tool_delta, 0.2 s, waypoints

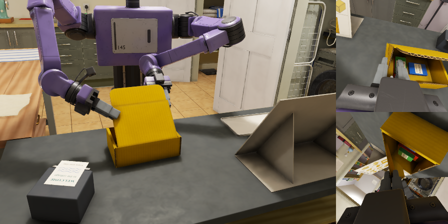R -157 377 785, 88 48 -6, -33 69 64, 7. L -3 388 895, 27 48 -83, -95 -2 -32, 22. Base. Camera 521, 1 42 91, 100 -3 0

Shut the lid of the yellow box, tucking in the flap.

R502502502498501500493 L554468481501472501500 B500500500
